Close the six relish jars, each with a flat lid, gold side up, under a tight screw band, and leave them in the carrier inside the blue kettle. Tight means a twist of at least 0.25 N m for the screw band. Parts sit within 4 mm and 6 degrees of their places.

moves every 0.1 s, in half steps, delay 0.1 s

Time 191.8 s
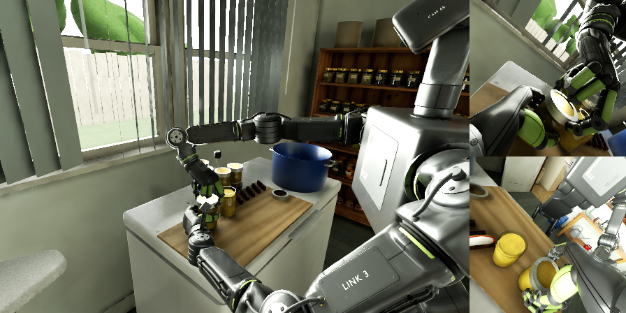C520 R482605434500600500589499454065t516507625i524587626m506588625r490540563l479539557e531547450 L482617433544521587590500455060t515491624i521416625m504415625r487415622l472419609e529597320

Rl501500498
R504498498r500500497l500500498
R504500498500504500500t501537493l500500498
R504500498500538500500
R503500500502580501500t501535493i498482498m500483497r500501497l500501498e532506582
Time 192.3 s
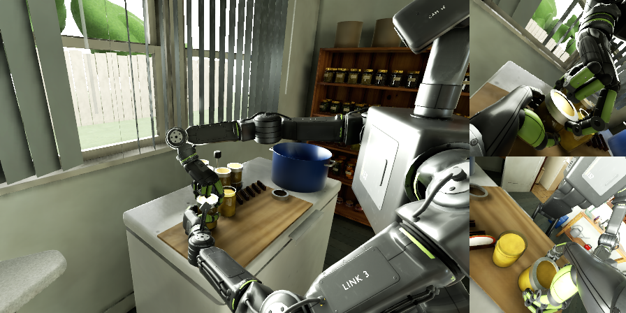C520 R482605433501600500586500450064t516507625i524586625m506587625r490540560l479540554e532548453 L482617432544521588590500455060t515491624i521416625m504415625r487415622l472419609e529597321

R504502501500602500500t502533495i498484499l500501498
R504500501499606502500t502531495i498485499m500484498e565504611
R503500500499608502500t502529496i498486499m500486498r500501499l500501498
R503500500500608500500t502528496e571496589
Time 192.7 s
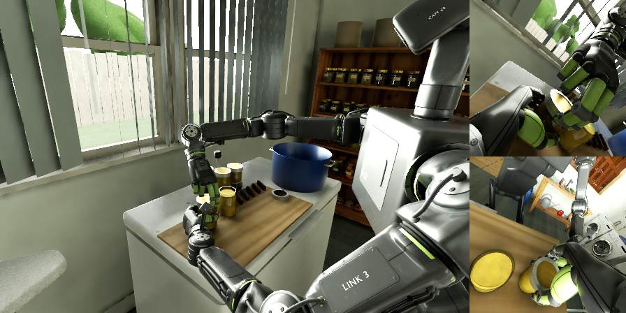C520 R483605434500600501530501405065t515507625i524586625m507587625r490541557l478541552e545548477 L482617433544521587590500455060t515491624i521416625m504415625r487415622l472419609e529597320

R503500500500606500500t502527497i498487500r500501499l500501499
R503500500499602502500t502526497m499487499r499501499e564474561
R503500500499592502500r499501499e544456542
R503500500500578500500t502527496m500486498r499501499
